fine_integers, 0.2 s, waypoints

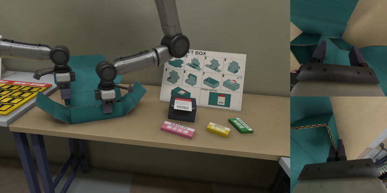R -29 -75 48, -1 0 -100, -97 -24 1, 3. L 60 114 91, 1 0 -100, 97 24 1, 66. Base. Camera -771 -123 457, 90 -14 -42, -13 -99 5
-2883,-7468,4841,24678,-19337,-175,273,5984,11386,9122,19359,24664,93,6588,0,0,0

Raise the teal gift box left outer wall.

-2877,-7540,4425,24660,-19326,-163,44,4087,10773,9222,19417,24684,8,6524,-3,8,-1
